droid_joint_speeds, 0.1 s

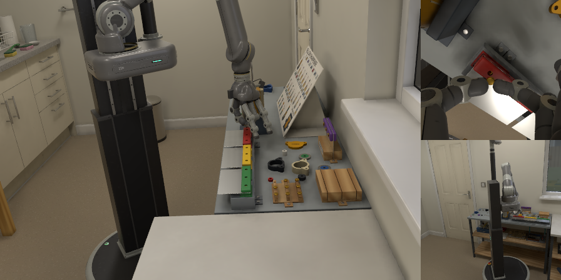R joints -82 51 -19 122 54 19 0, 243 376 852, 1 0 -100, 99 13 1, 5, tips 0 -16 158, 30 101 174, 0 13 160, -30 100 174. Torso joints 897. Base. Camera 1583 -362 1457, -84 37 -39, 44 89 -10

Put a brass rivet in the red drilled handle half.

[0.05, 0.12, 0.09, -0.09, 0.08, -0.07, -0.01, 1.00, 0.000, 0.000, 0.000, 0.000, 0.000, 0.000, 0.000, 0.000, 0.000, 0.000, 0.000, 0.000, 0.001, 0.000, 0.000, 0.00]
